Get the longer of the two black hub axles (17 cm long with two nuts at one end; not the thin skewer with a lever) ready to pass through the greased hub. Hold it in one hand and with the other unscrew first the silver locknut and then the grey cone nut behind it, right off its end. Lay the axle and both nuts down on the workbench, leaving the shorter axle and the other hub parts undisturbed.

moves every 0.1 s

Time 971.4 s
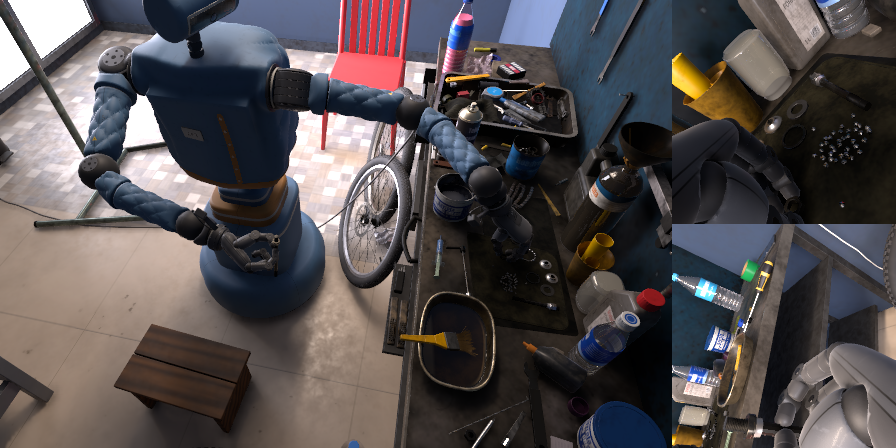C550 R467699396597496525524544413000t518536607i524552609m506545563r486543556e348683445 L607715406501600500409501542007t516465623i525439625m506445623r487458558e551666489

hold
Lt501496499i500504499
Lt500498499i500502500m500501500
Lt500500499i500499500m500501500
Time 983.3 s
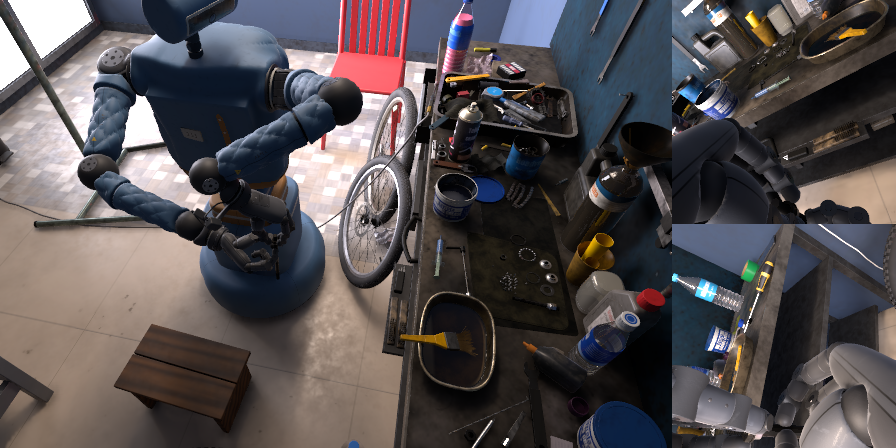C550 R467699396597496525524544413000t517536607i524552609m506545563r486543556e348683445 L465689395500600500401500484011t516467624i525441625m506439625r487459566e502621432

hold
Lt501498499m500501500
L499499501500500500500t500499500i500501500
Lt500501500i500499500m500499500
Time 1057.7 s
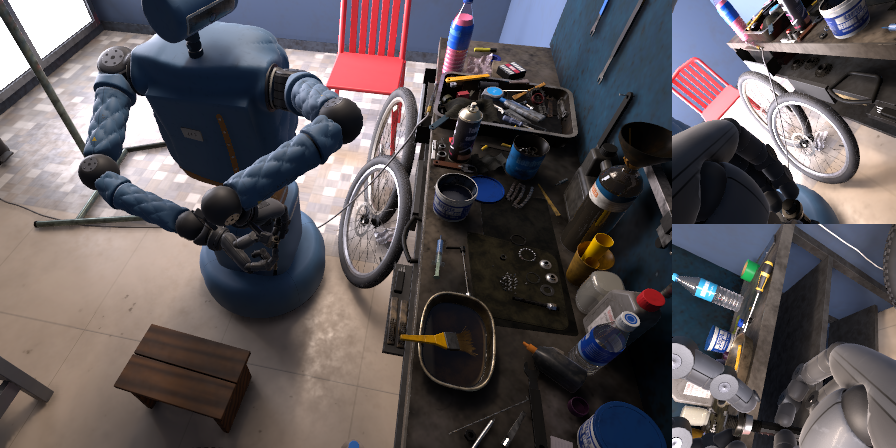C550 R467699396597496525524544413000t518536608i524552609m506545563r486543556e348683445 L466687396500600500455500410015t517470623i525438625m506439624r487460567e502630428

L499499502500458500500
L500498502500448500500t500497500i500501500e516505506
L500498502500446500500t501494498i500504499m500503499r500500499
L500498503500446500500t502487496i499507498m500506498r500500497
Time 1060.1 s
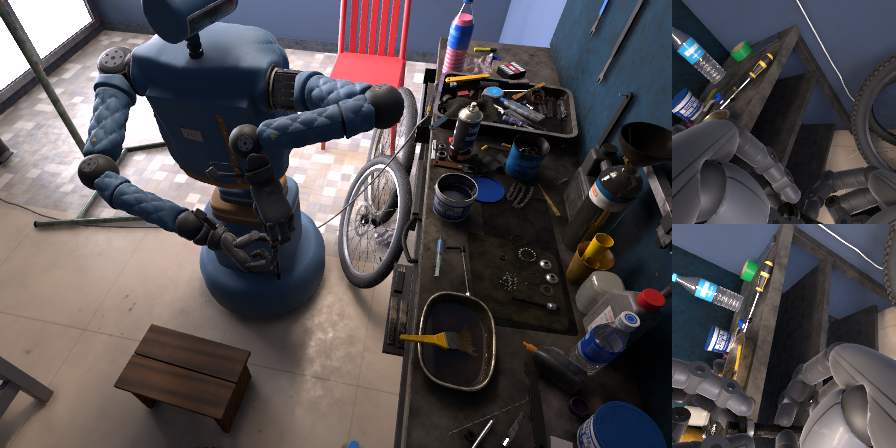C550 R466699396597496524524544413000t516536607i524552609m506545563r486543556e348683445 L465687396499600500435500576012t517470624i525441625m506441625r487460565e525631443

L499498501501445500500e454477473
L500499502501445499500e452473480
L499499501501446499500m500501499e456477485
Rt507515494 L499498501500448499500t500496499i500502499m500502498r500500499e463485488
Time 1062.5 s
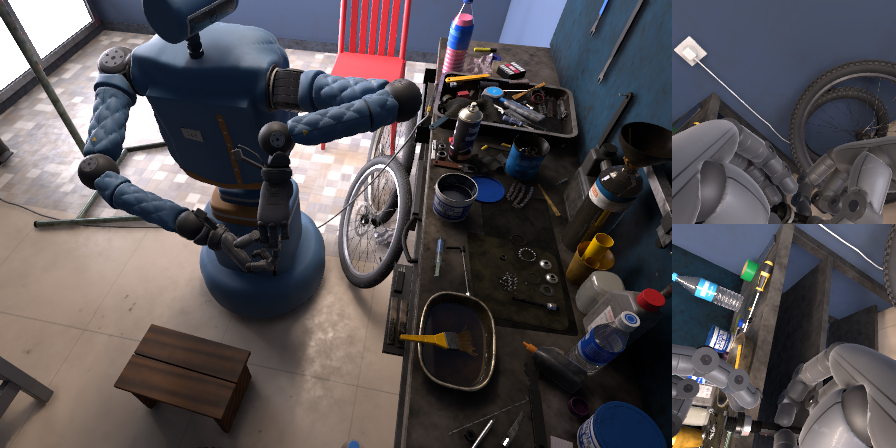C550 R467699396597496525524544413000t518536608i524552609m506545563r486543556e348683445 L465687396500600501509499600024t517473623i525433625m506433625r487460566e536635455

L500499502500543501500e519522521
L501499501500540501500
L501498501500538500500
L500499501500537500500
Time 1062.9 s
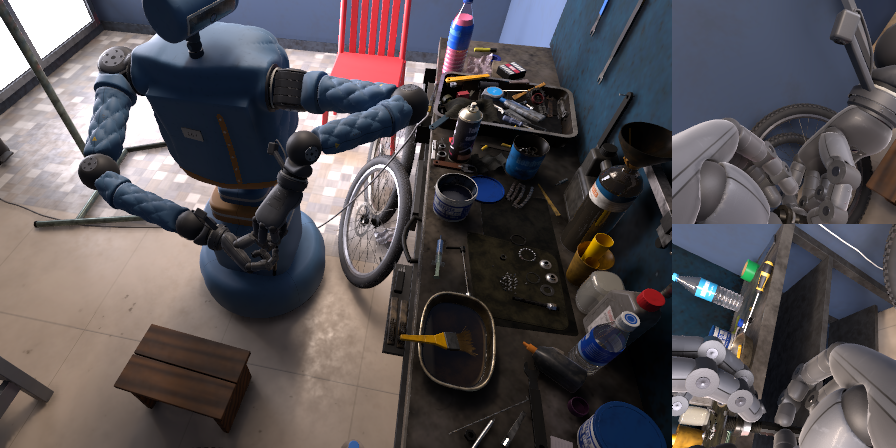C550 R467699396597496525524544413000t518536608i524552609m506545563r486543556e348683445 L465687396500600501558499581024t517474623i525433625m506433625r487459566e542643462

L500499501499537500500
L500498501499537500500e496505489
L500498501500539500500
L500499501500542500500
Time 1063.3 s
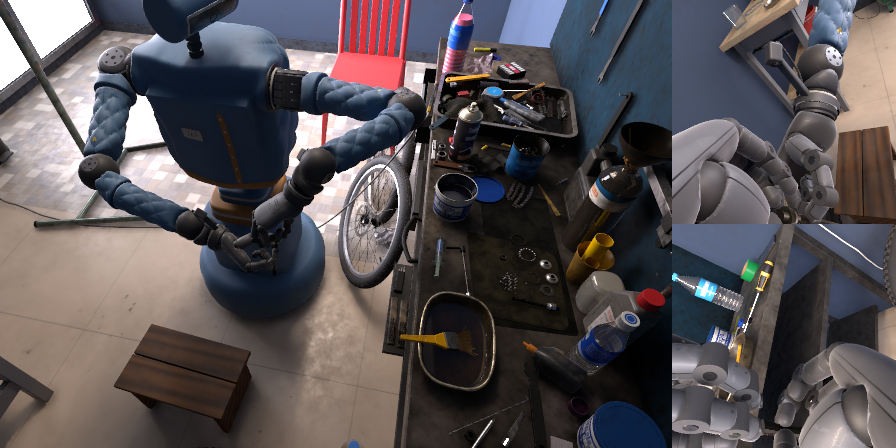C550 R467699396597496525524544413000t518536608i524552609m506545563r486543556e348683445 L465687396500600501593500536024t517474623i525433625m506433625r487459566e541645458

L500499501499544500500
L500499502499548500500
L499498501500552500500
L499498500500554500500
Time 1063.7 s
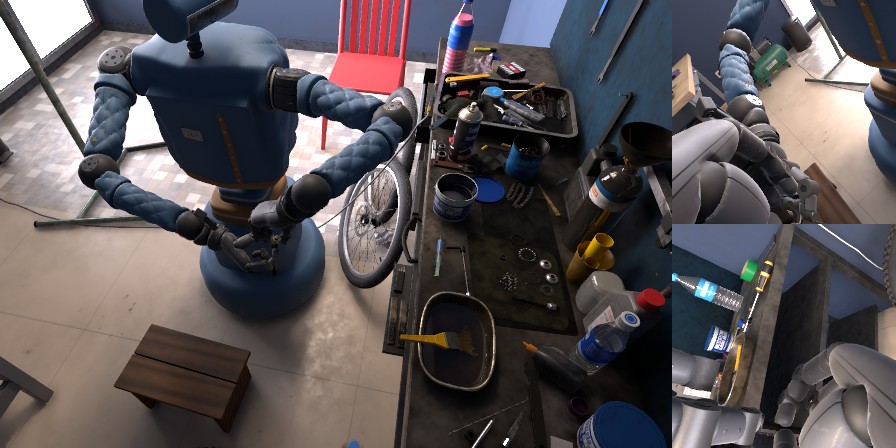C550 R467699396597496524524544413000t518536608i524552609m506545563r486543556e348683445 L466687396499600501590501456024t517474623i525433625m506433625r487459566e531644445

L499499501499555500500e460496462
L499499501499555499500
L499498501499554499500e461497472
L500499501500551499500e464496477
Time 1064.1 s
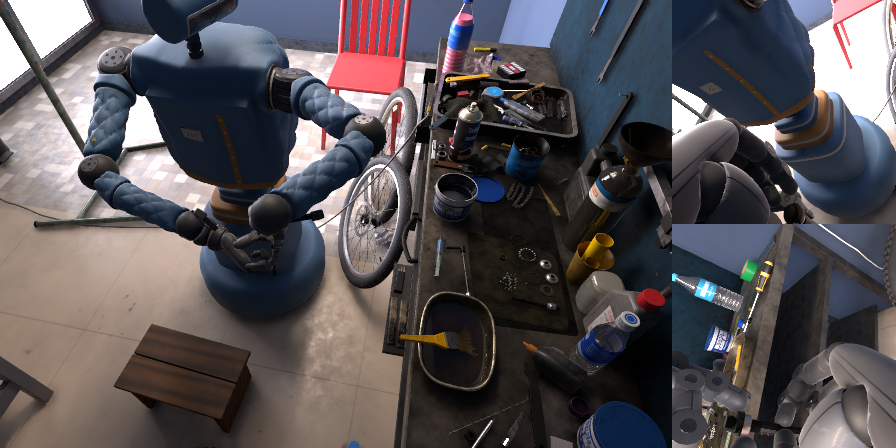C550 R467699396597496525524544413000t518536608i524552609m506545563r486543556e348683445 L465687396499600500537501407024t517474624i525433625m506433625r487459566e516642432

L500499501499549499500e467480485
L499498501499550499500e468465491
L499497501499551499500e470464497
L499498501500537499500e480478499
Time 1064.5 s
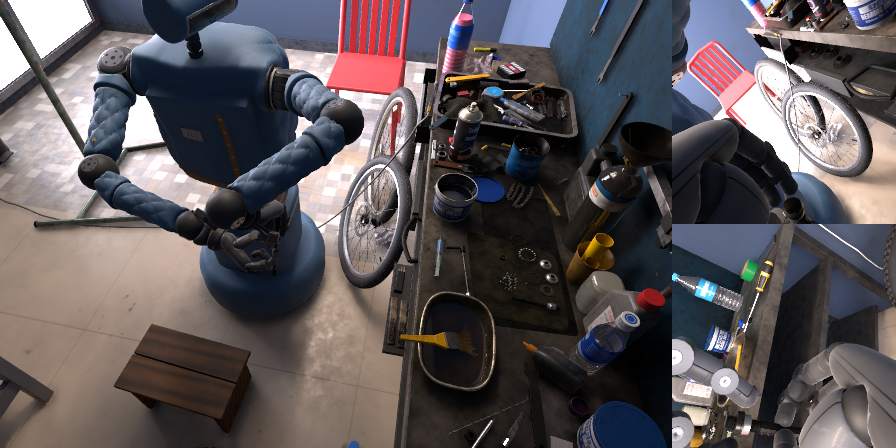C550 R467699396597496525524544413000t518536608i524552609m506545563r486543556e348683445 L465687396500600501463500407024t517474624i525433625m506433625r487459566e503630428

L500498501500516500500
hold
hold
L498498501499499500500t500499500i500501500m500502500
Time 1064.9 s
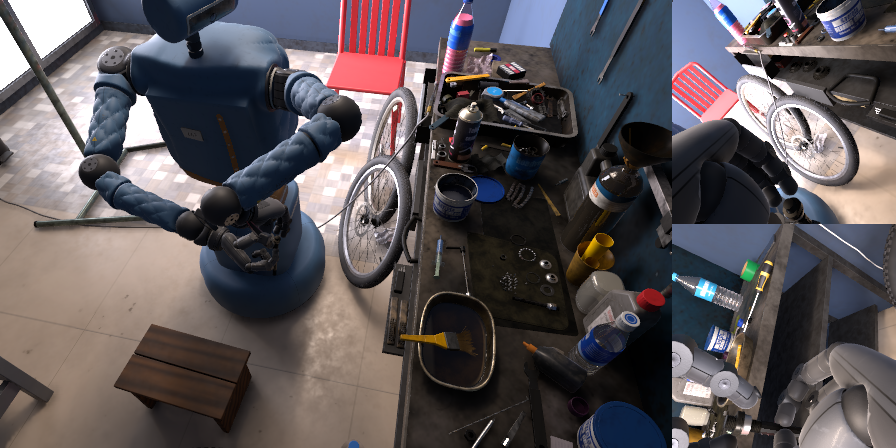C550 R467699396597496525524544413000t518536608i524552609m506545563r486543556e348683445 L466687395500600501450500413024t517474624i525433625m506433625r487459566e501628429

Lt500495500i500505500m500506500
L498498501499499499500
L499499502499496499500i500505500m500506500
L500499502500477500500i500502500m500501500
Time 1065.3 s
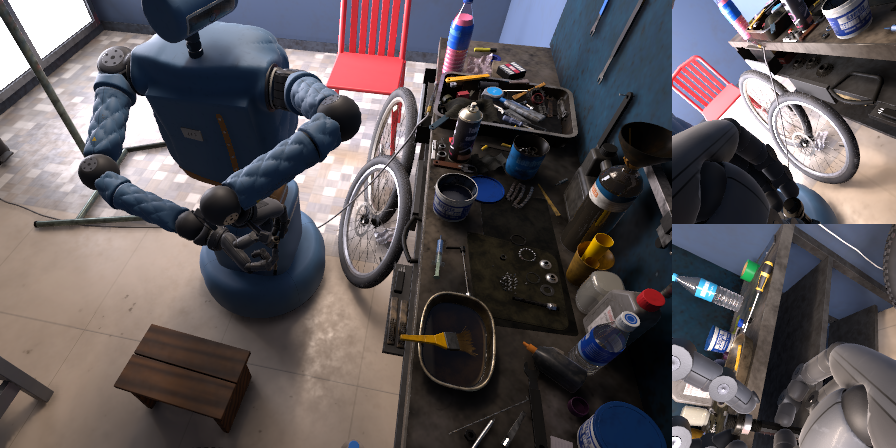C550 R466699396597496525524544413000t518536608i524552609m506545563r486543556e348683445 L465687396501600499457500410014t517469624i525437625m506439625r487459566e501628429

L500499502500457501500t501496499i500503499m500502499r500500499e509505502
L500499501500448500500t501489497i500505498m500505497r500500497
L500498502500446500500t502483495i499509497m500509496
L500498503500446500500t501486496r500500497
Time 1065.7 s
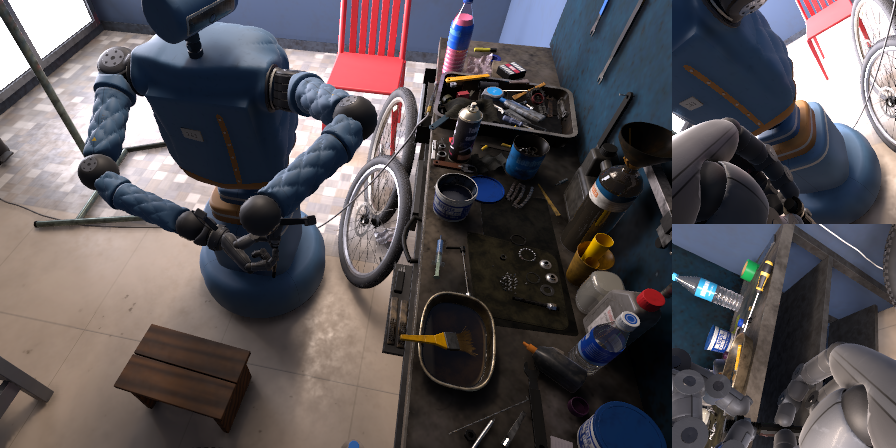C550 R467699396597496525524544413000t518536608i524552609m506545563r486543556e348683445 L466687396500600500534500406006t516465623i525439624m506445622r487459564e510631432

L500498503499446500500t502488496m500504499r500500497e538515520
L499498503499446500500t503490497
L499499503500446501500t503492498i499507498m500499501r500500497e539516529
L499498503500446501500t503494499i499506499m500498502r500500497
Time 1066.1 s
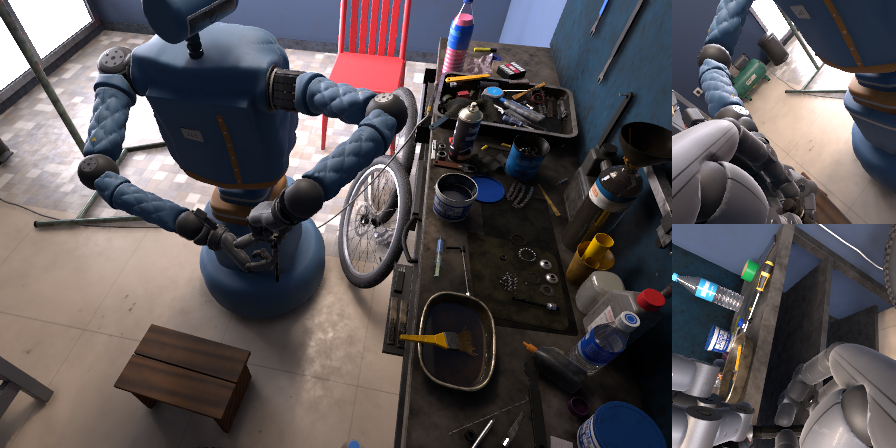C550 R467699396597496525524544413000t517536607i524552609m506545563r486543556e348683445 L466687396500600500592500462005t515465623i525439624m506447622r487459561e527637444

L499498502500447500500t503496499i500505499m500497502
L498498502499451500500t503497499i500504499m500497501r500499498
L498499502499456500500t503498500i500503499m500497501
L498499503499460500500t502499500m500497501r500499500e513503520
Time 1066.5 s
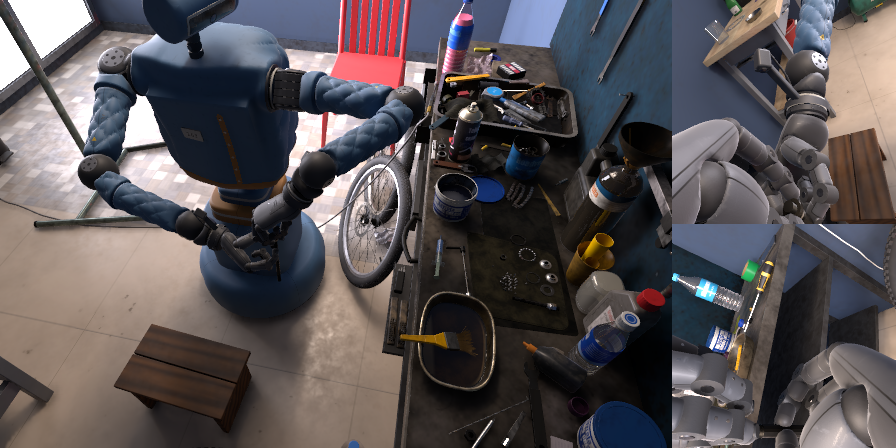C550 R467699396597496525524544413000t517536607i524552609m506545563r486543556e348683445 L465687396500600500594500533009t516467624i525440625m506444623r487459558e539641457

L498499502499462500500i500502500r500500502
L498498502499464500500t501498500i500501500r500501503
L499499502500464500500t501498499m500499500r500501504e503504504
L499499502500463499500t501498499
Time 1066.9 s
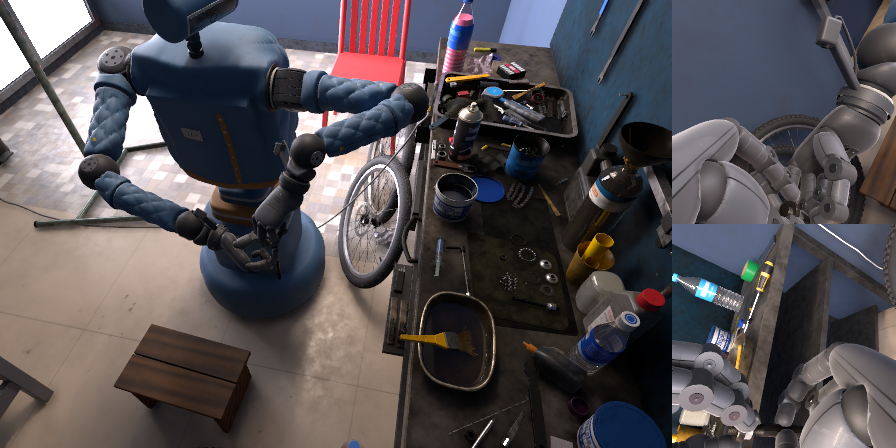C550 R467699396597496525524544413000t517536607i524552609m506545563r486543556e348683445 L465687396499600500562500578011t517468624i525440625m506442624r487459562e542642463

L499499501499463499500t501499499r500500503e495499491
L498498501499461499500t501498500e491497484
L498499501500458499500t501495499i500502499m500502499r500500501
L498499500500455499500t501493498i500503499m500503499r500499498
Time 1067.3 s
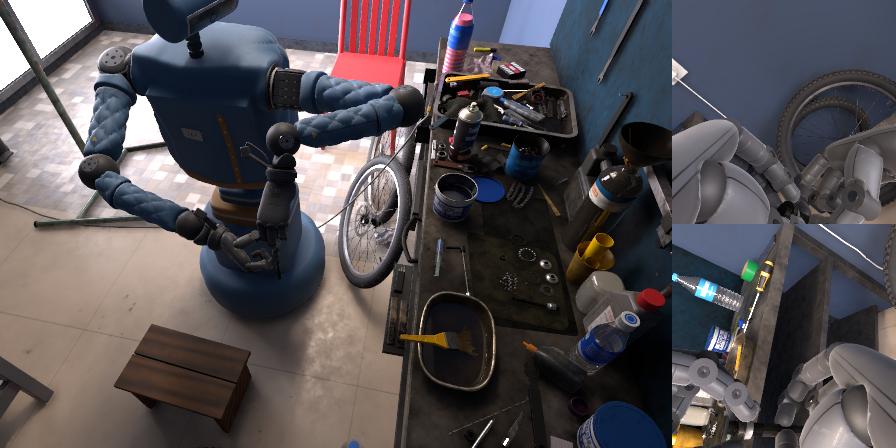C550 R467699396597496525524544413000t517536607i524552609m506545563r486543556e348683445 L465687396500600501505499600010t517467623i525441624m506441624r487459564e539640457

L498498500499452499500r500500497
L499498500499449499500e462475464
L499498500500447499500t500495499i500503499m500503499r500500497
L499498500500446499500m500504499e454480467
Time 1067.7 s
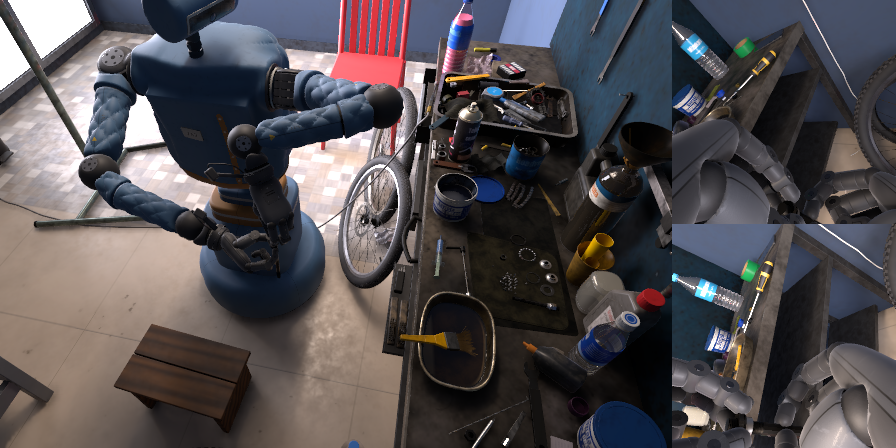C550 R466699396597496524524544413000t517536607i524552609m506545563r486543556e348683445 L465687396499600500433499575009t517466623i525441624m506441624r487459560e524631443

L499499500500446499500t500494499i500504499r500499497e451475474
L499498501500446499500i500503499e452473481
L500497501500446499500t500495499m500502499r500499498e456477486
L500498501500449499500t500497499i500502499r500499500e464487488
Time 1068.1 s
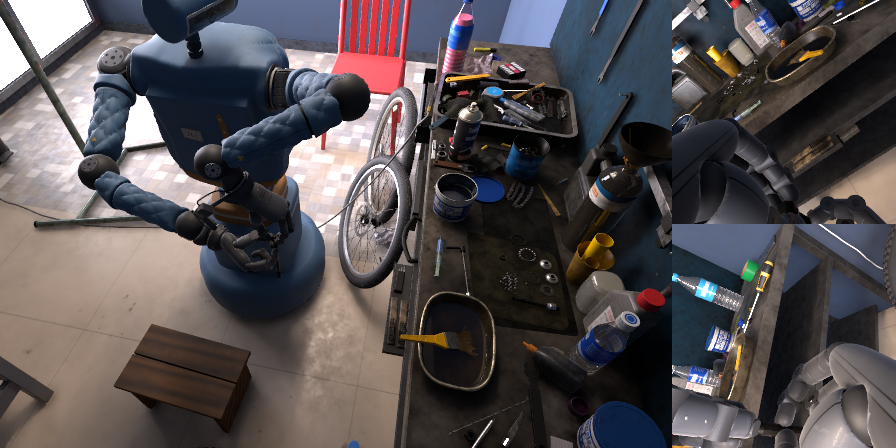C550 R466699396597496525524544413000t517536607i524552609m506545563r486543556e348683445 L465687395499600500400499502009t517466623i525441624m506441624r487458557e506620435

L499498501500468499500t500498499m500501499r500500501
Lt500499500i500501500r500501502
Lm500502499r500501503
Lt500497499i500503499m500504499
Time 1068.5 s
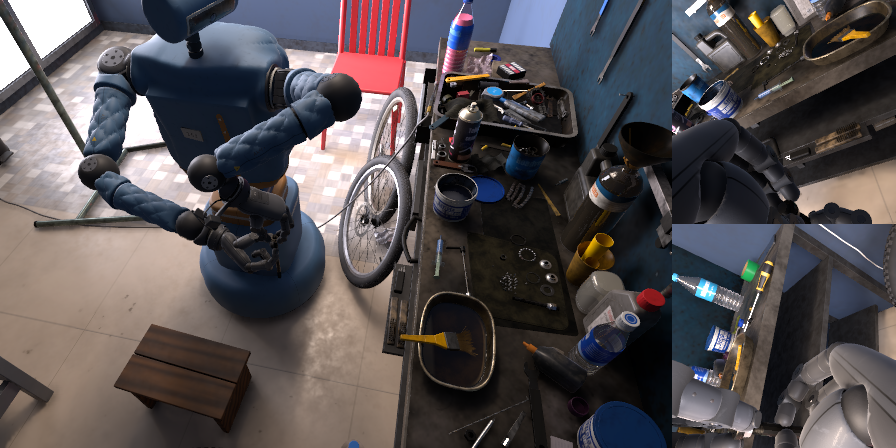C550 R467699396597496525524544413000t517536607i524552609m506545563r486543556e348683445 L465687395500600500401500484010t517467623i525440625m506441624r487459560e501619433

Lt500497499i500503499m500503499r500500501
Lt500499500i500501500m500501500r500500499
Lt500501500i500499500m500499500
Lt500502500i500498500m500498500
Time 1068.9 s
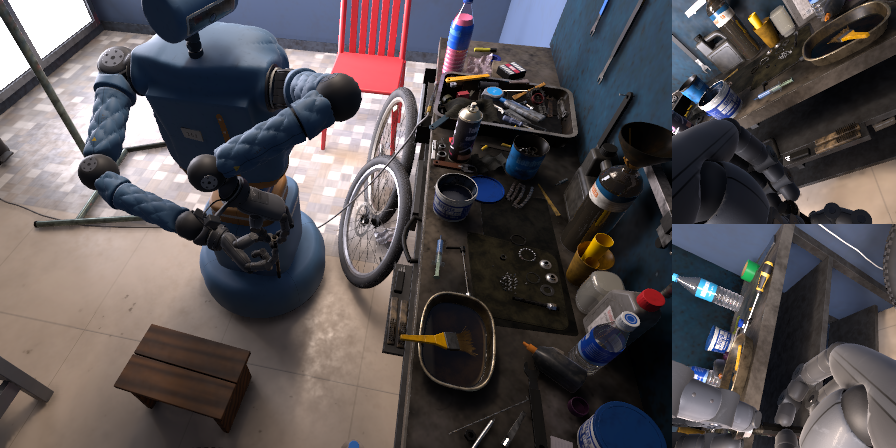C550 R466699396597496525524544413000t517536607i524552609m506545563r486543556e348683445 L465687395500600500401500484011t517467623i525439625m506440625r487459560e501619433

L499499501500503500500t500503500i500498500m500497500
L499499501500522500500t500503500i500497500m500497500
L499498502500543500500t500505500i500495500m500494500r500500501
L499498502500553500500i500495500m500494500r500501504e529500516
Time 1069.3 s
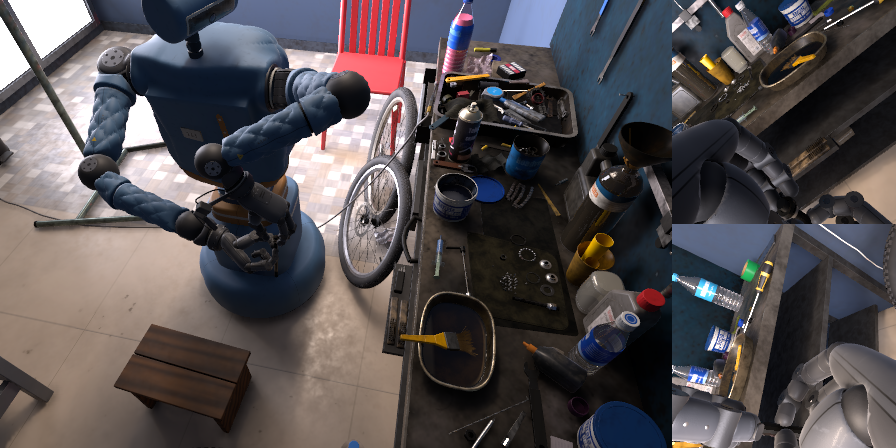C550 R467699396597496525524544413000t518536607i524552609m506545563r486543556e348683445 L465687396500600500404500528020t517471623i525434625m506435624r487459560e506619435

L499498502500554500500m500495500r500501505
L499498502500554499500i500499500m500498500r500501505
L499499502500554500500
L500499503500553500500m500501500r500500502
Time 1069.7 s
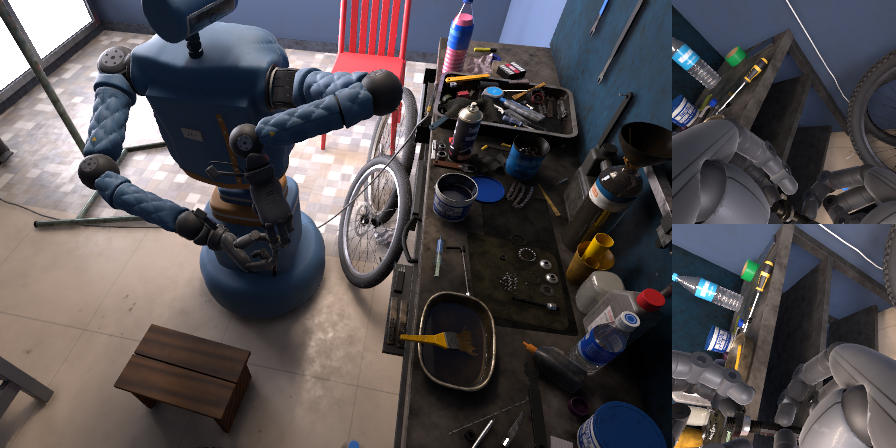C550 R467699396597496525524544413000t518536608i524552609m506545563r486543556e348683445 L464687396500600500447500585024t517473623i525432625m506432625r487460565e523624446

L501498503500551500500
L500498502500548500500r500500501
L500498501500545500500
L500499501500543500500
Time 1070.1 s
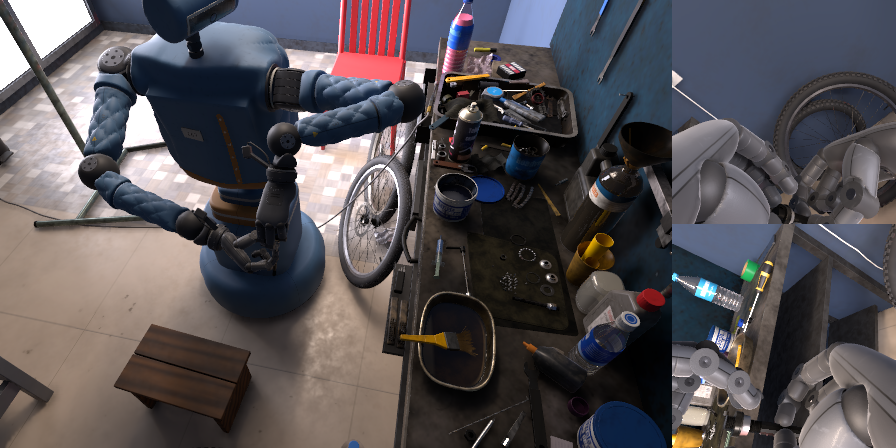C550 R467699396597496525524544413000t518536608i524552609m506545563r486543556e348683445 L465687396500600500526500596024t517473623i525432625m506433624r487460566e539638458

L500499501500540500500
L500499502500538500500
L500498502500537500500
L501498501500537500500
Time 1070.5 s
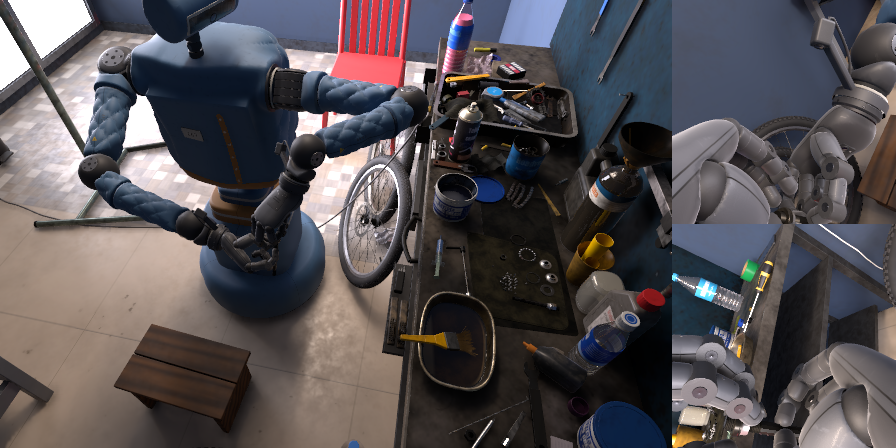C550 R467699396597496525524544413000t518536608i524552609m506545563r486543556e348683445 L465687396500600500575500566024t517473623i525432625m506433624r487460566e542644462

L501498501500538500500e496506488
L500499501500539500500
L499500501500542499500
L500498501499545499500
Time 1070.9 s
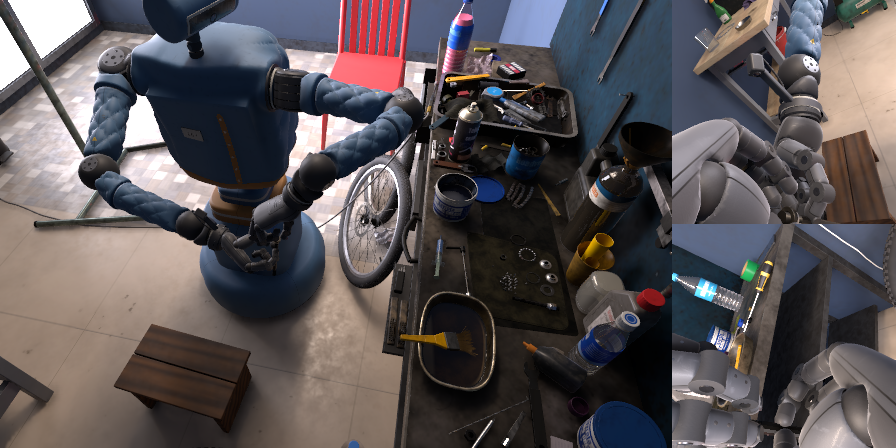C550 R467699396597496525524544413000t518536608i524552609m506545563r486543556e348683445 L466687396501600500599499511024t517473623i525432625m506433624r487460566e539645455

L500498501500549500500
L500499501500552500500
L499499501500554500500e464494463
L499499501500555500500
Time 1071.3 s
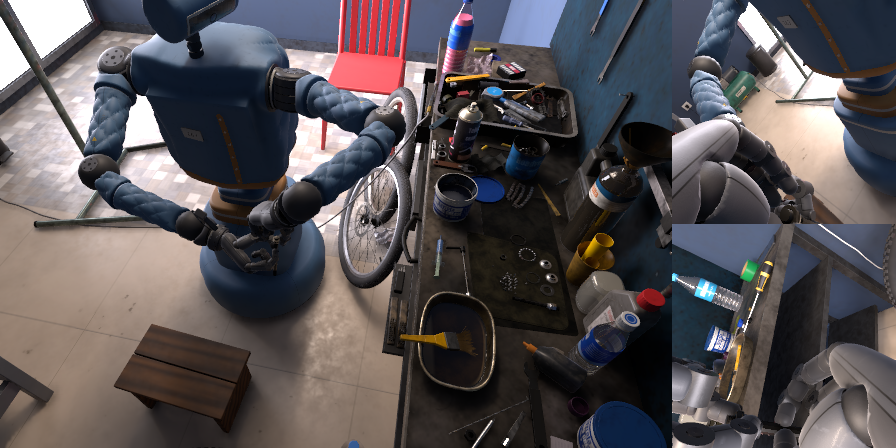C550 R467699396597496525524544413000t518536608i524552609m506545563r486543556e348683445 L466687396500600500577500436024t517473623i525432625m506433624r487460566e527643441

L499498501500555499500
Rt504515494 L499499501500554499500e461496473
L499499501499554499500e463487479
L499498500499554499500e464474486
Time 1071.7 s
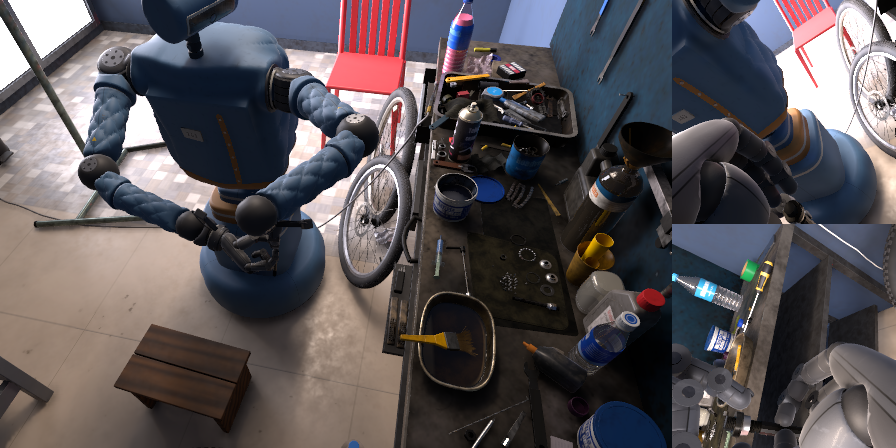C550 R467699396597496525524544413000t518536608i524552609m506545563r486543556e348683445 L465687396499600500505500400024t517473623i525432625m506433624r487460566e511640430

L499497501499555499500e465464494
L500497501499549499500e473470497
L500498501500529499500
Le493496499
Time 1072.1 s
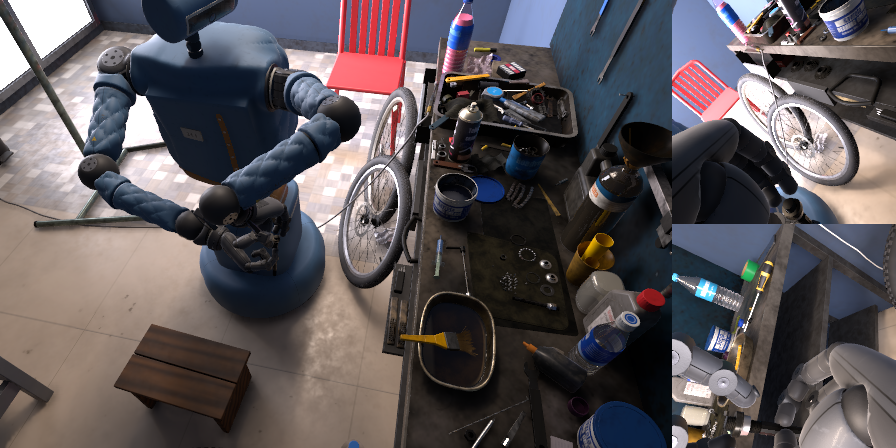C550 R467699396597496525524544413000t518536608i524552609m506545563r486543556e348683445 L465687396500600500450501413024t517473623i525432625m506433624r487460566e502629428

hold
hold
Lt500498500i500504500m500503500
L499499501499500500500t500496500i499506500m500505500
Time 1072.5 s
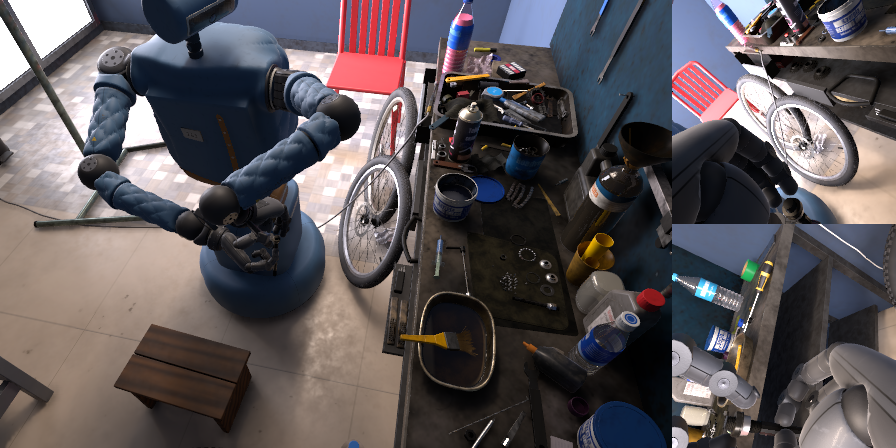C550 R467699396597496525524544413000t518536608i524552609m506545563r486543556e348683445 L465687395500600500450500413022t517473623i525434625m506434625r487460566e501628429

hold
L500499502500496501500t500496500i500505500m500505500
L500498502500477501500t500497500i500501500
L500498502500456500500t500499500i500502499m500501500e510506502
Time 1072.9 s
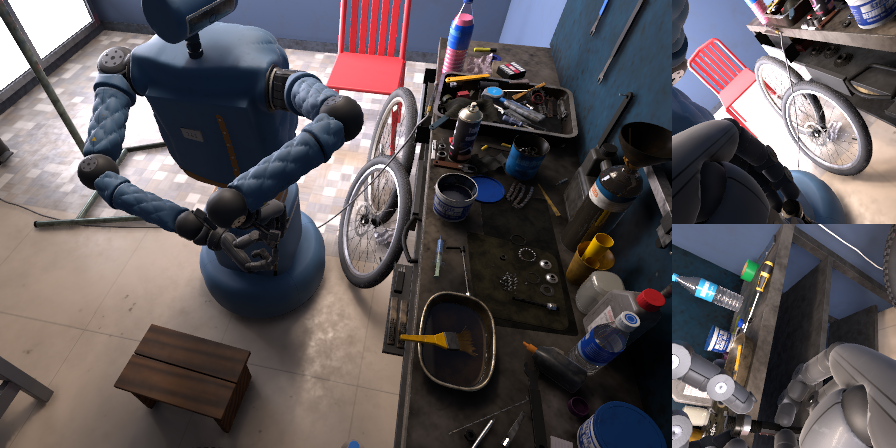C550 R467699396597496525524544413000t517536608i524552609m506545563r486543556e348683445 L466687396500600500473500404013t517469623i525438625m506440625r487460566e503629429

L500499502500447500500t500497499i500504499m500501499
L500498502500446500500t501491497i499507498m500504498r500500497
L500498502500446500500t501486496i499508498m500506497
L499498503500446500500t502487496r500500497e537515520
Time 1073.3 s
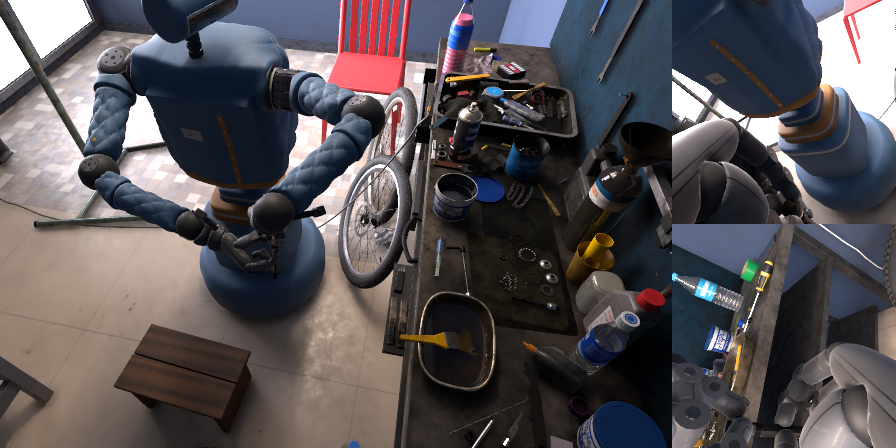C550 R467699396597496525524544413000t517536608i524552609m506545563r486543556e348683445 L466687396500600500553499415008t516466622i525440625m506444622r487460564e514632434

L499498503500446500500i499509498m500504499r500500497
L500499502500446500500t503490497i499510497m500502500r500500497
L499498502499447501500t503492498i499509497m500501500
L499498503499447500500t503493498i499508497m500499500r500500497
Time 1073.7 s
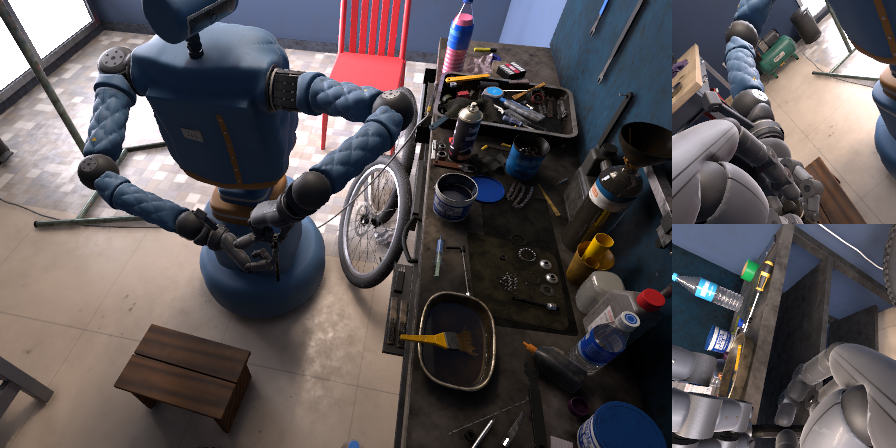C550 R467699396597496525524544413000t516536607i524552609m506545563r486543556e348683445 L466687396500600500596500471007t516466622i525440625m506446622r487460561e531637448

L499498503500451500500t502495499i499506498m500498501
L498499502500456501500t502496499i500505498m500497501r500499497
L498499502499460500500t502498500i500504499r500499499
L499498502499462500500m500498501r500498500
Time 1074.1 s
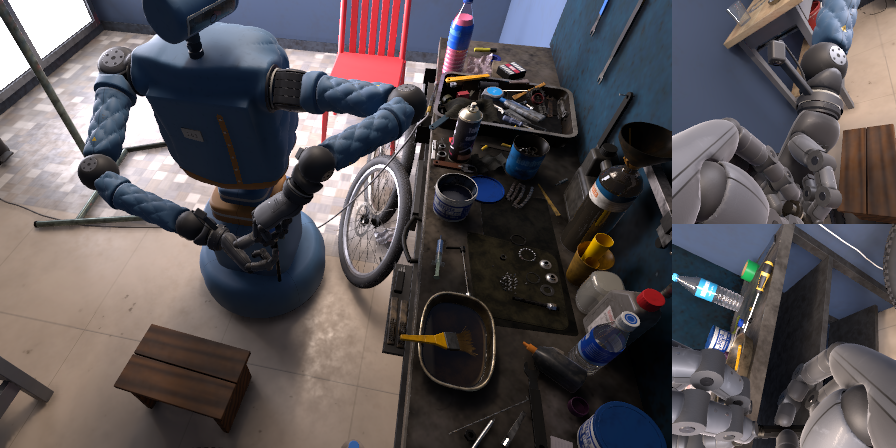C550 R467699396597496525524544413000t516537607i524552609m506545563r486543556e348683445 L465687396500600499589500545010t516468623i525440625m506443623r487459558e541641460

L498498502500463500500r500499501
L498499502500464500500
L498499501500463500500i500503499r500500501e499501497
L499499501500462500500t501497499
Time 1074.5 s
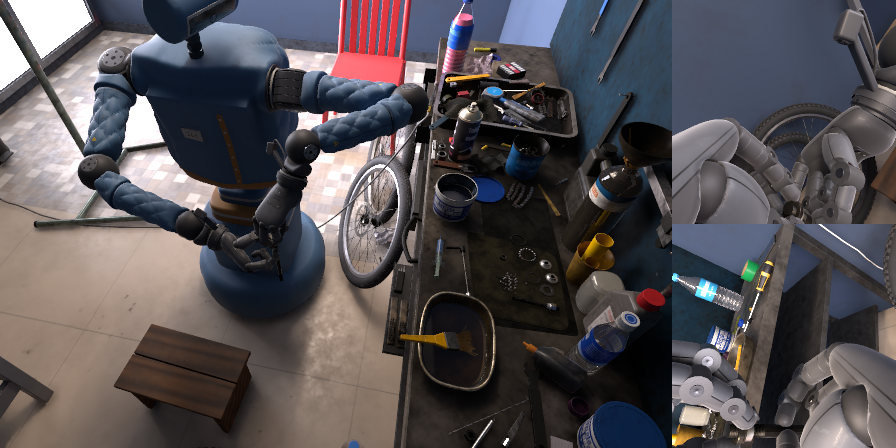C550 R467699396597496525524544413000t516537607i524552609m506545563r486543556e348683445 L465687396500600499551500586011t517468624i525440625m506442624r487458559e542642462

L499499501500461500500i500502499r500501502e492497485
L498499501500458500500m500499500
L498499501501454500500t501496499
L498499500501451500500t502494499i500504500m500501500
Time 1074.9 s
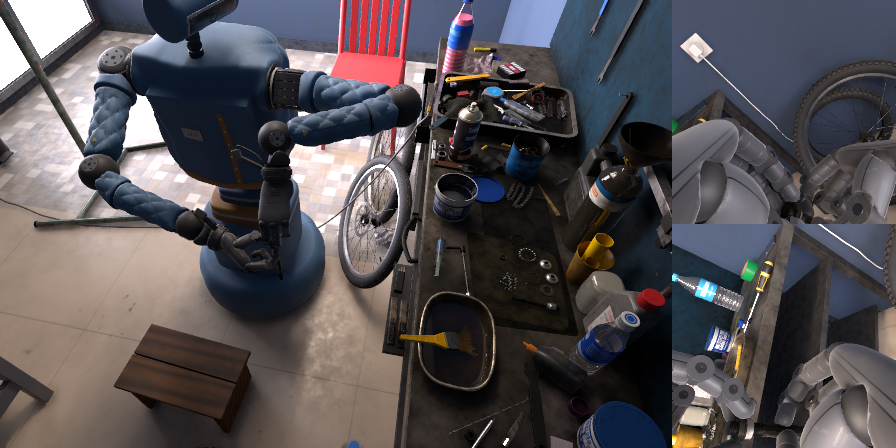C550 R467699396597496524524544413000t516537607i524552609m506545563r486543556e348683445 L465687396499600500488500599011t517468623i525441624m506441624r487459561e537638454

L499499500500449500500t502491498i500505499m500503499r500499498e462476464
L500499501500447499500
L499498501501446499500m500503499r500499497e454478467
L499499501501446499500t501495499m500502499e452474474
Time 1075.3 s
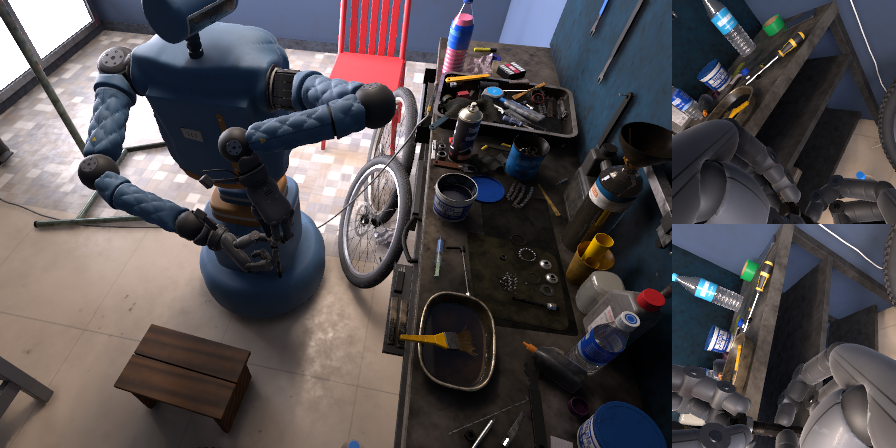C550 R467699396597496525524544413000t516537607i524552609m506545563r486543556e348683445 L465687396499600499420500560009t517467623i525441625m506442624r487458558e520628440

L500499501501445499500t501496499i500503499r500500499e453473481
L500499501501445500500t500497500m500501500r500500501e457479485
L499498501501449500500t500498500i500502500r500501502e466488488
L499498502501468499500t500498500i500501500r500501503
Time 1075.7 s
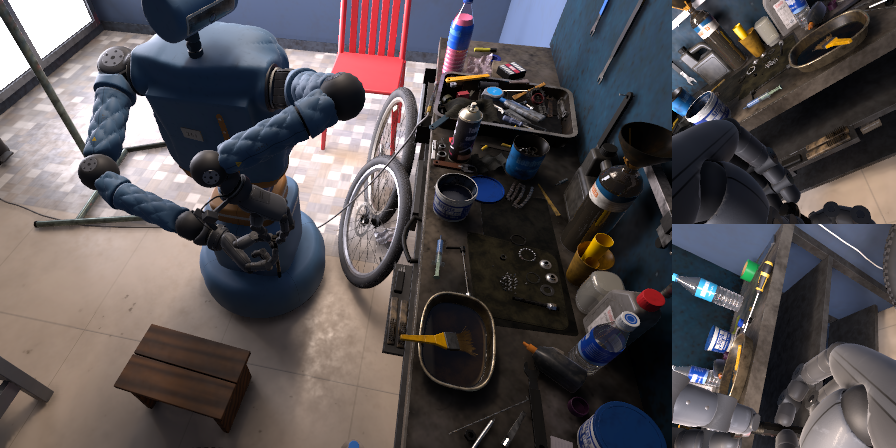C550 R467699396597496525524544413000t517536607i524552609m506545563r486543556e348683445 L465686395500600499401499488010t517467624i525441625m506441624r487458559e503619434

L499499502500489499500t501499500m500501500r500501503
Lr500501503
Lr500500503
Lt500499500i500501500m500501500
Lm500500499r500500499
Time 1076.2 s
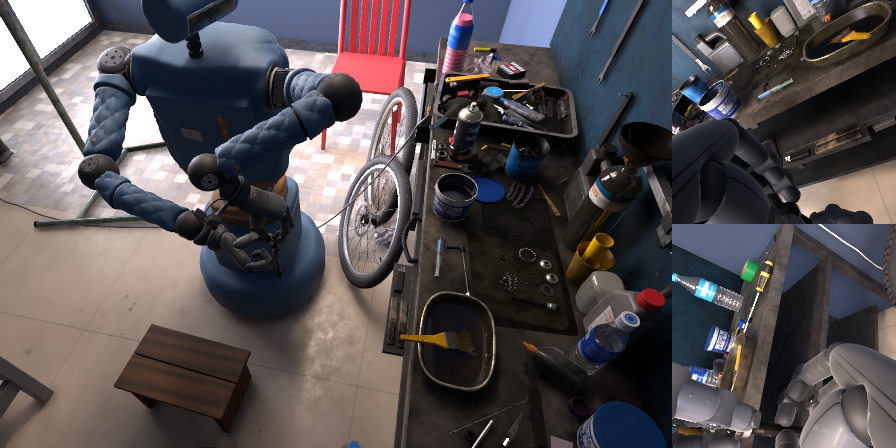C550 R467699396597496525524544413000t517536607i524552609m506545563r486543556e348683445 L465686396500600499401500484010t517468624i525441625m506441625r487459563e502619433

L499499501501500500500t500501500i500499500m500499500r500500498
Li500499500m500498500
L499499501500504500500t500502500i500498500m500498500
L499499501500523500500t500503500i500497500m500497500
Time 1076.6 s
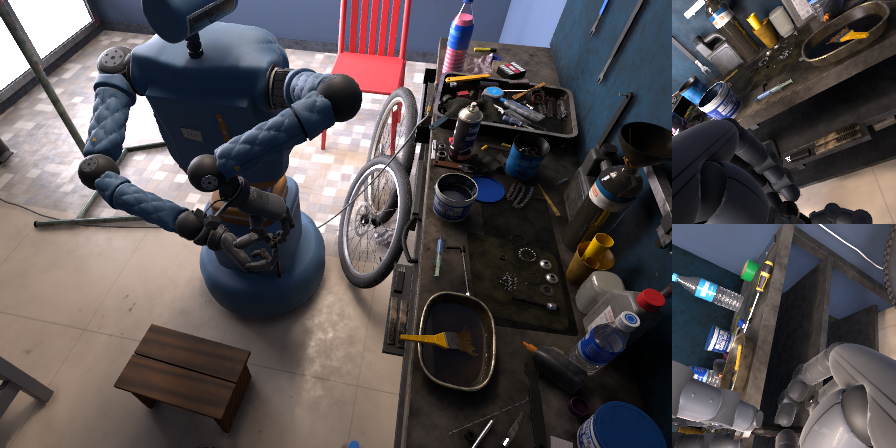C550 R467699396597496525524544413000t517536607i524552609m506545563r486543556e348683445 L465687395500600500401500486013t517469624i525439625m506439625r487459561e502619433

L499498502500544501500t500506500i501493500m500494500r500500501e519497512
L499498502500553501500t500504500i501493499m500493500r500500503
L499498502499554500500i500496500m500494500r500500504
L499498502499554500500i500499500m500498500e540511523
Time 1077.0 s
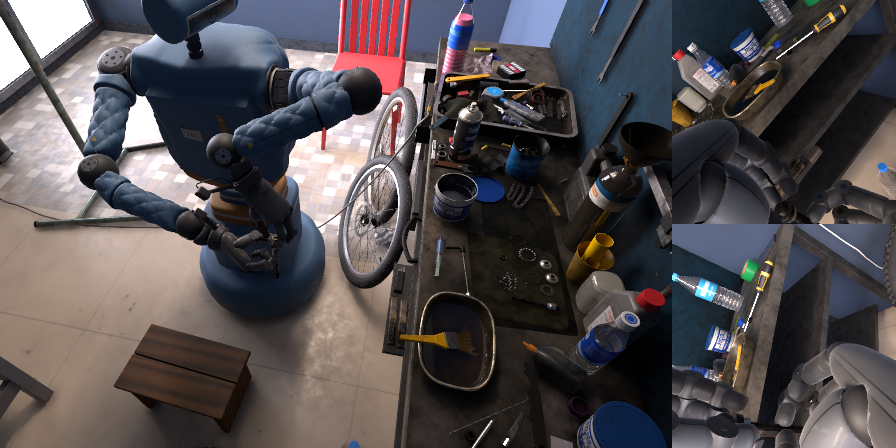C550 R467699396597496525524544413000t517536607i524552609m506545563r486543556e348683445 L465687396499600500418499557025t517474624i525432625m506432625r487459564e514620440

L499498503500553500500r500500503e545525524
L499498503500552500500m500501500
L501499502500551500500
L500499502500549500500
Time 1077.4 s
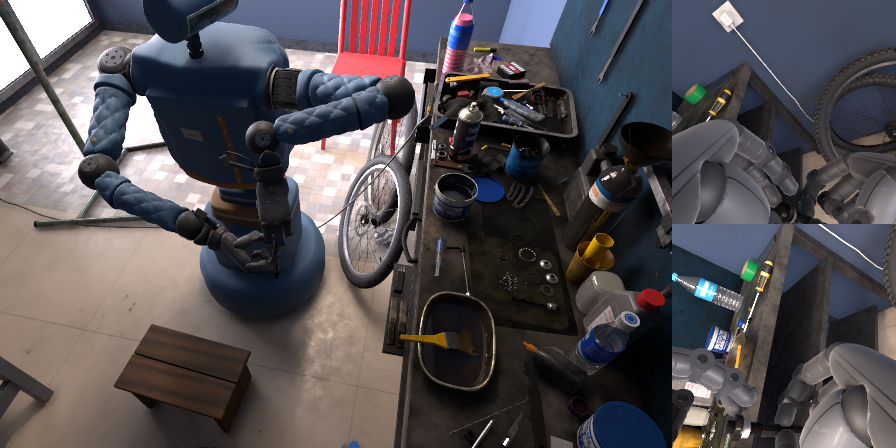C550 R467699396597496525524544413000t517536607i524552609m506545563r486543556e348683445 L465687396500600501484499599025t517474624i525433625m506432625r487459567e533632453

L500499502500545500500
L500499501500542500500e517519519
L500498501499540501500
L500498501499538501500
